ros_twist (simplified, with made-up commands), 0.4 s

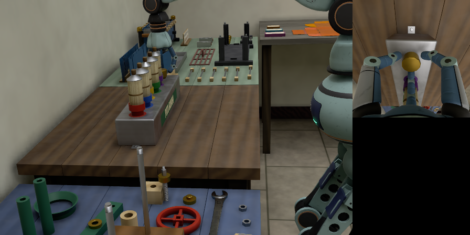R 606 -204 913, 0 -1 -100, -88 48 0, 48, tips 0 -32 146, 28 16 146, -28 16 146. Base. Camera 252 1434 1352, 17 -92 -35, -98 -16 -6

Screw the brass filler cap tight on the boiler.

twist: {linear: {x: 0.000, y: 0.000, z: 0.000}, angular: {x: 0.00, y: 0.00, z: 0.00}}
gripper: {position: 0.039}
thumb: {thumb_x: 0.000, thumb_y: 0.011, thumb_z: -0.002}
index: {index_x: -0.015, index_y: -0.007, index_z: -0.002}
middle: {middle_x: 0.017, middle_y: -0.009, middle_z: -0.005}
cmd_vel: {linear: {x: 0.000, y: 0.000}, angular: {z: 0.000}}
